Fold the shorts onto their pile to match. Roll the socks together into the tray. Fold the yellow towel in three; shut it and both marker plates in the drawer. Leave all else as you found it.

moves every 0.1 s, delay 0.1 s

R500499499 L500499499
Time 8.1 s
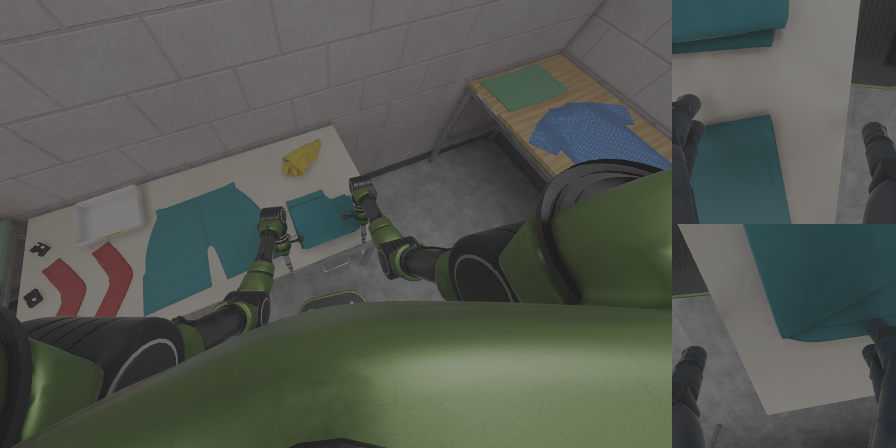C567 R526735349500600500477500597126t500425646i512574647m488574647e544648288 L448737317500600500523500403126t500575645i512426647m488426647e444650253 E487567

E509498
E532493
L500500499 E565485
E598478
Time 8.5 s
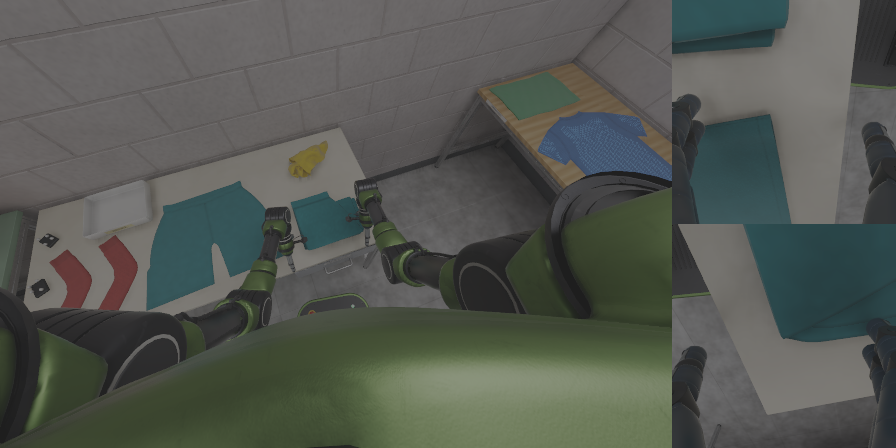C565 R539736345500600500488500599126t500425646i512574647m488574647e549648283 L457738322500600500512500401126t500575645i512426647m488426647e446651259 E494566

E623473
E635470
E632470
E615474
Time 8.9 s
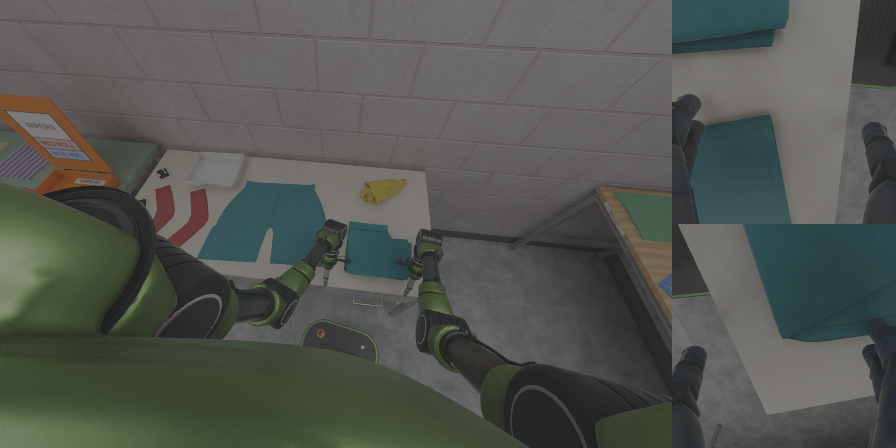C558 R590737307500600500542500591126t500425646i512574647m488574647e566650248 L508740330500600500458500409126t500575645i512426647m488426647e466653281 E525559

E585481
hold
hold
hold
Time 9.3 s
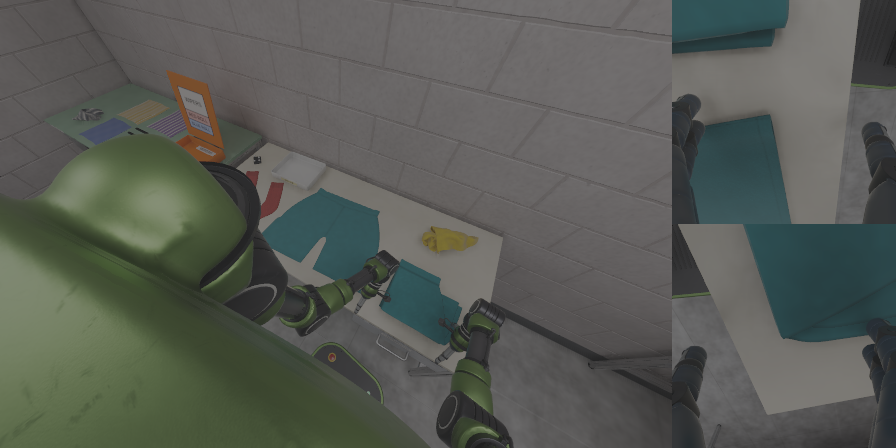C554 R607738277500600500566500575126t500425646i512574647m488574647e568651228 L535741322500600500434500425126t500575645i512426647m488426647e481654288 E542555

hold
hold
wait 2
R500497499502504500500t500506500i500494500m500494500 L498496501501495499500t500494500i500506500m500506500
R500494498503509499500t500512500i500488500m500488500 L497492503502490497500t500488500i500512500m500512500
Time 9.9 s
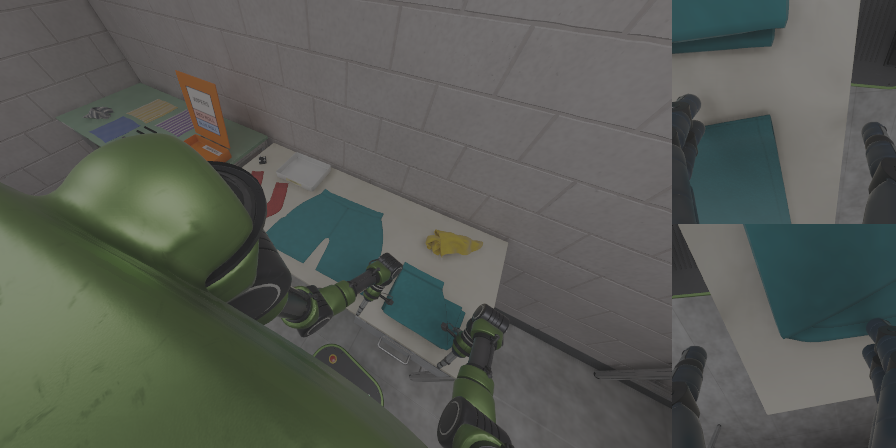C554 R607738276500600500567500574126t500427646i512572647m488572647e568651227 L535741322500600500435500424126t500574646i512428647m488428647e481654288 E542555

R500491498504513499500t500511500i500489500m500489500 L496489504502487496500t500488500i500512500m500512500
R500490498504513499500t500511499i500490499m500490499 L496488504502486496500t500489500i500511500m500511500
R501490498504514499500t500511499i500490499m500490499 L495488505502486497500t500489500i500511500m500511500
R501489498505514499500t500511500i500489500m500489500 L496487506503485496500t500489500i500511500m500511500
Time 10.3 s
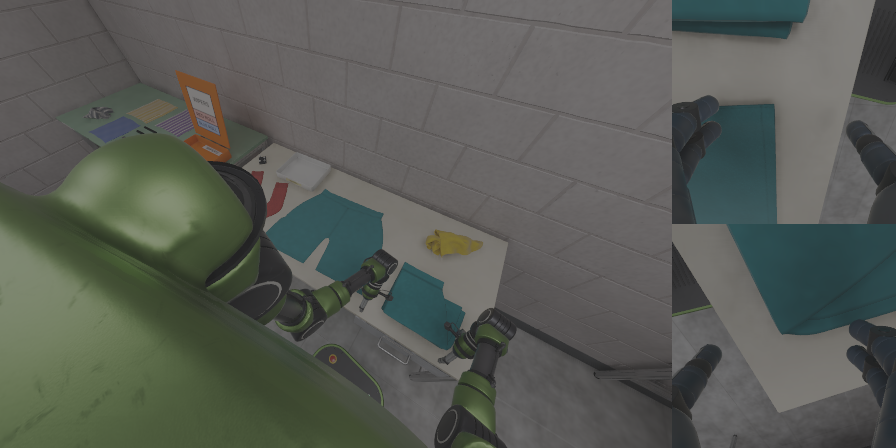C554 R608735276502600505578496562097t500442645i512557647m488557647e566652223 L534737324504600503448505414098t500558646i512443647m488443647e477655286 E542555

R501488498505515499500t500512500i500488500m500488500 L495486507503485496500t500489500i500511500m500511500
R500487498505515499500t500513500i500487500m500487500 L495485507503484496500t500489500i500511500m500511500
R500485498505516499500t500512500i500488500m500488500 L494485507502483496500t500489500i500511500m500511500
R500484498505516500500t500512500i500488500m500488500 L494484508503482496500t500489500i500511500m500511500
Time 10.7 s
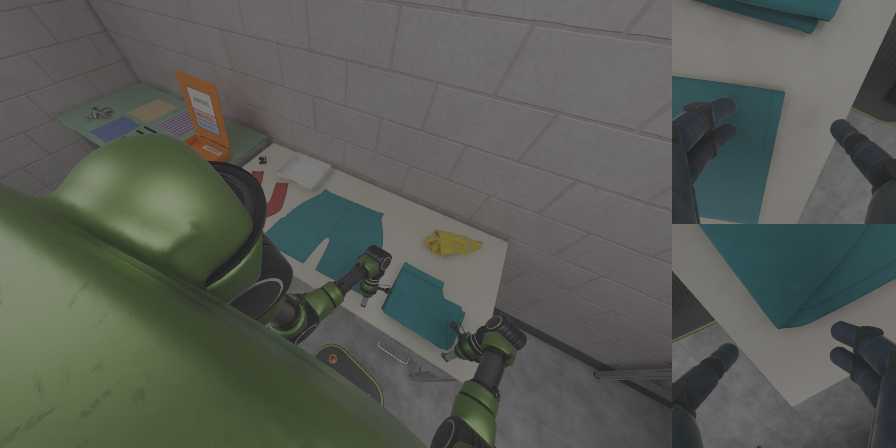C554 R608731276504599510588491546068t500457645i512542646m488542646e562654218 L533732327508599508467510406071t500544646i512457647m488457647e472655282 E542555

R501483497505517500500t500512500i500488500m500488500 L494483509503482495500t500489500i500512500m500512500
R501483497506518499500t500508499i500494500m500494500 L495481510503482495500t500499500i500501500m500501500
R501482497506518499500t500502500 L494480511503481495500t500490498i500508499m500508499
R500481498506519499500t500506499i500495499m500495499 L494479511503480495500t500496500i500504500m500504500
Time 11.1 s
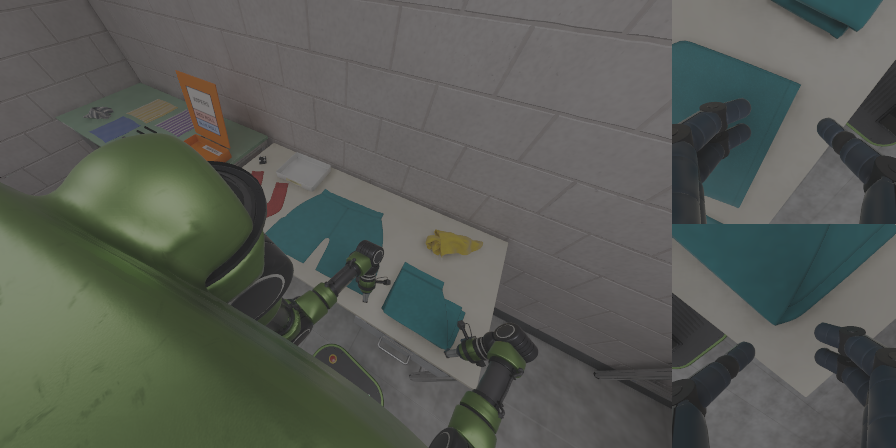C554 R609725275508598516596488525048t500468645i512533647m488533647e558655213 L531725331511598514490515402054t500536646i512465647m488465647e467655279 E542555

R500481498506519499500t500517495i500486497m500486497 L493479511503480495500t500491498i500508499m500508499
R500480498506519499500t500504500i500497500m500497500 L493479512503480495500t500479494i500517496m500517496
R500479497505520501500t500495502i500502501m500502501 L493478513502480495500t500495499i500504499m500504499
R501478497504520503500 L493477514500479495500t500506502i500496501m500496501
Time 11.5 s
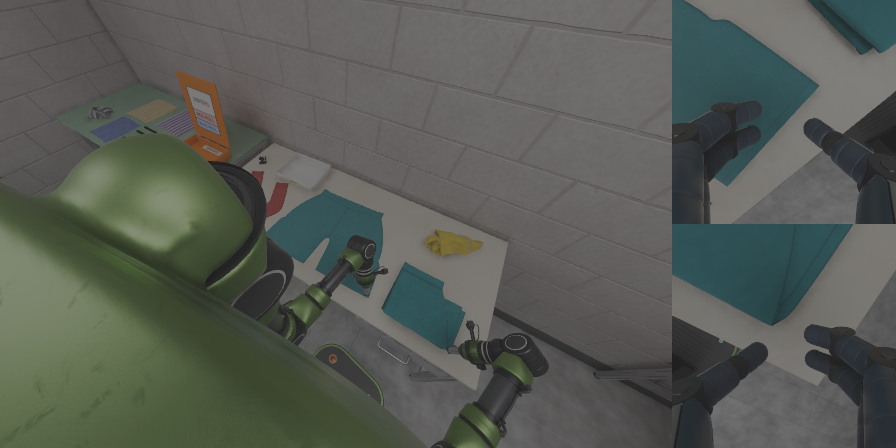C554 R609718275513597520599487500036t500474644i512527646m488527646e553655208 L529718335513597520516518403024t500519642i512478644m488478644e464655275 E542555

R501477496503521504500t500495501 L493476515498479496500
R500477496503520504500 L493476516497480496500
R499477495503520504500 L493476516497481496500
R498476494503519504500 L493476516498481496500
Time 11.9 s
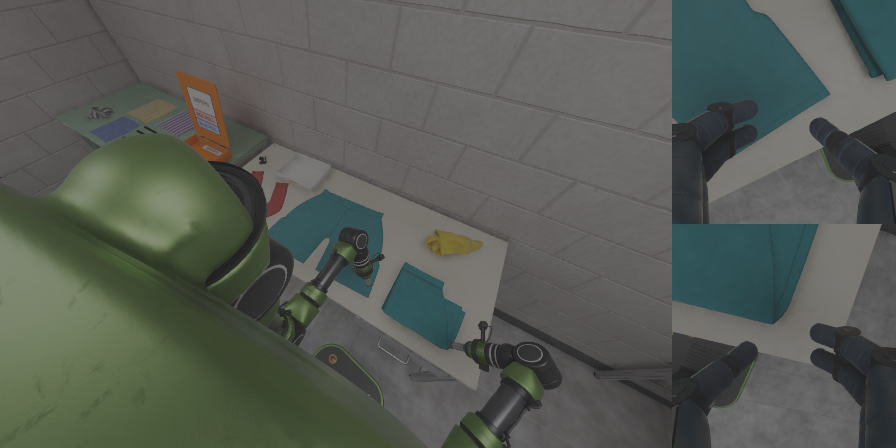C554 R609708273513597520596493472043t500469646i512529646m488529646e550655205 L526708342513597520543513411043t500530645i512470646m488470646e464655274 E542555

R497476493502519504500 L493476516498481496500
R497476493502519504500 L493476516498482496500
R498476493503518504500 L493477516498483496500
R497477493503517503500 L494477516498484497500
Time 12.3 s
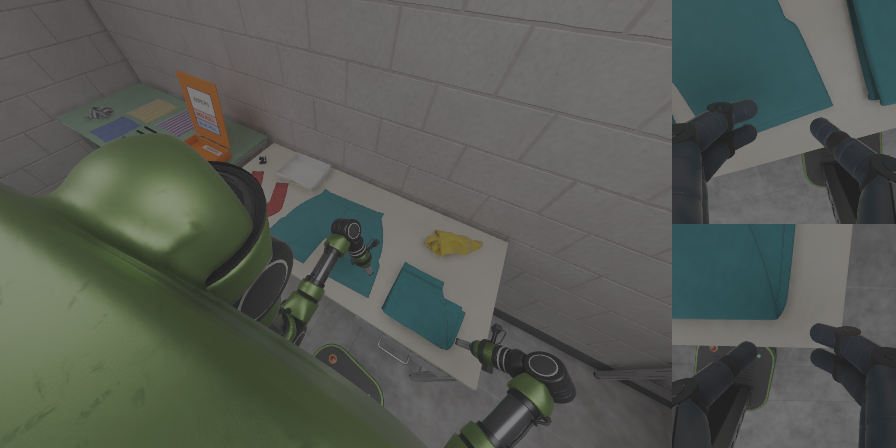C554 R609701271513597520588498453043t500469646i512529646m488529646e547655203 L524701347513597520560508421043t500531645i512470646m488470646e465655275 E542555

R498478493503516503500 L494478516498484497500
R497478494502515503500 L494478516498484497500
R497478494502515503500 L494479515498485497500
R497478494502515503500 L494479515498486497500
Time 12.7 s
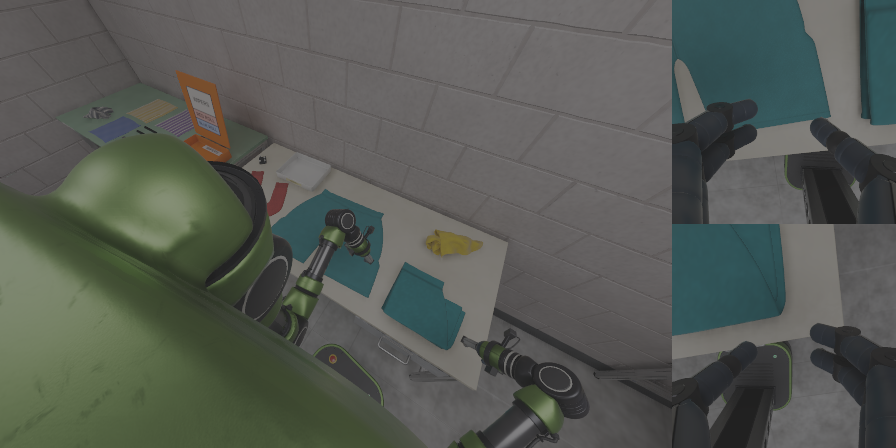C554 R608693269513597520577503436043t500469646i512529646m488529646e543655201 L522693353513597520575504434043t500531645i512470646m488470646e466655277 E542555

R497479493502514503500 L494479515499486497500
R497481493502513503500 L495480514499487497500
R498486495 L496486509499491498500
R499493497501504501500
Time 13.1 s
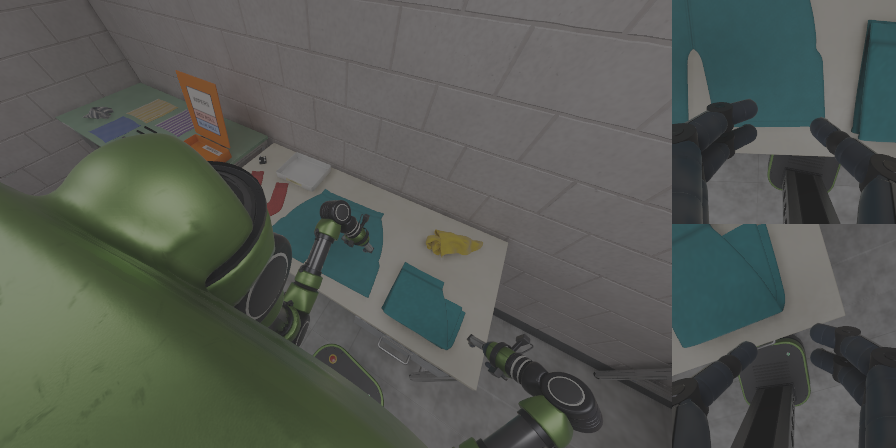C554 R607686267513597521566507425043t500469646i512529646m488529646e540655199 L521686358513597520585499447043t500531645i512470646m488470646e468655279 E542555

hold
hold
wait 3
L499499498
R499499498
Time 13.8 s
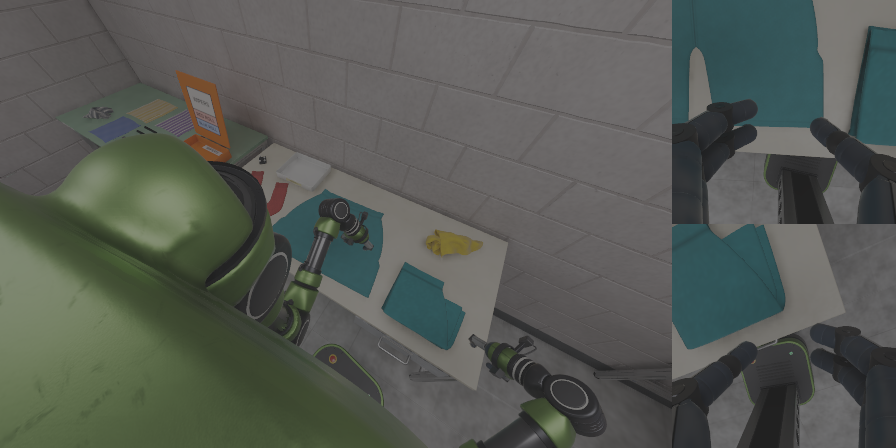C554 R607686267513597521565508425043t500469646i512529646m488529646e540655199 L521686358513597520585499447043t500531645i512470646m488470646e468655279 E542555

hold
hold
R499500499
hold
B500501500
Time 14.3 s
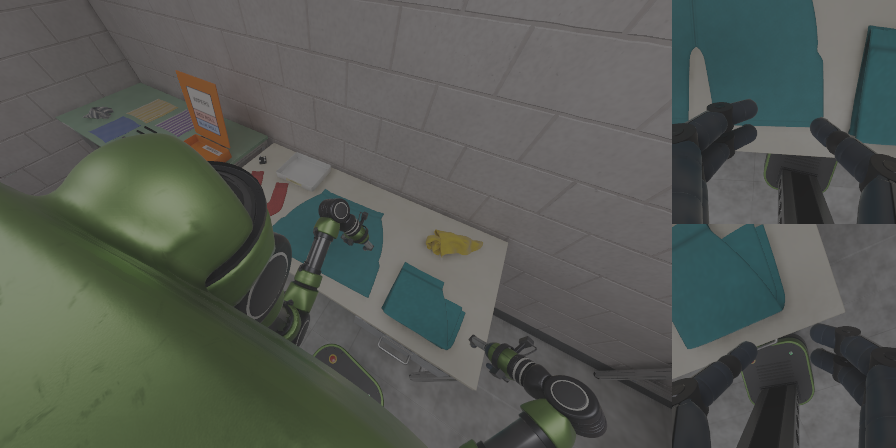C554 R607686267513597521565508425043t500469646i512529646m488529646e540655199 L520686358513597520585499447043t500531645i512470646m488470646e467655279 E542555

B501506501
B502512502
R498499501 B503518502
B504524503
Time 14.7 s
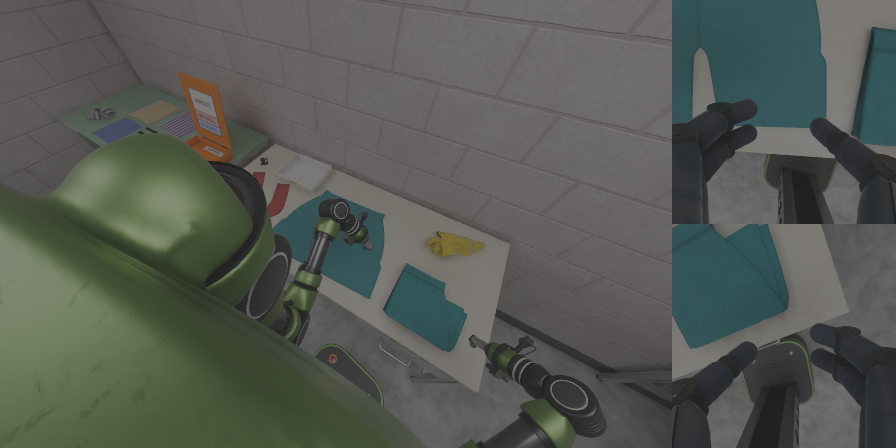C554 R607686267512597521565508425043t500469646i512529646m488529646e539655200 L520685359513597520585500447043t500531645i512470646m488470646e466656280 E542555

L497500502 B505530504
B506536505
B507541505
B507546506
